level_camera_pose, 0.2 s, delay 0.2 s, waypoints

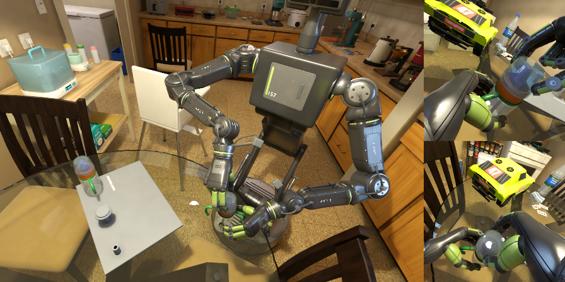R 90 539 369, 27 95 -14, -44 0 -90, 47, tips 15 15 124, 23 78 125, 5 77 125, -10 42 56, -22 41 51. L 100 632 364, -84 42 34, 38 1 92, 53, tips 16 -13 125, 21 -81 125, 4 -81 125, -12 -77 122, -28 -76 109. Base. Camera 693, 5 64 77, 100 -8 0
R523635342527595486456500410047t500500500i500500500m500500500r500500500l500500500 L525658341416542534538501592053t500500500i500500500m500500500r500500500l500500500 B500500500

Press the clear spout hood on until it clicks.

R522634342527595487456501410047t500498500i500502500m500502500r501499500l501499501 L525658341416543535538500592054t500502500i500498500m500498500r500497500l500497500
